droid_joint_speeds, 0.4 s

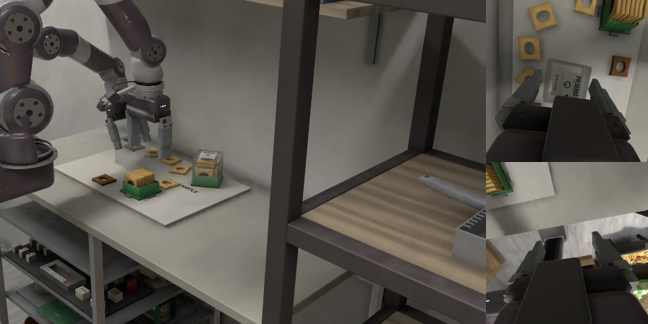R joints 13 -1 26 120 -1 35 -13, 334 -254 249, 0 -1 -100, 0 -100 1, 94. L joints 5 68 26 30 -151 -64 66, 602 138 80, -3 -44 -90, -100 7 0, 94. Torso joints 815. Base. Camera -571 -1322 796, 70 61 -38, 67 -74 5

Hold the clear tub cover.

[0.00, 0.00, 0.00, 0.00, 0.00, 0.00, 0.00, 0.00, 0.00, 0.00, 0.00, 0.00, 0.00, 0.00, 0.00, 0.06, 0.000, 0.000, 0.000, 0.000]
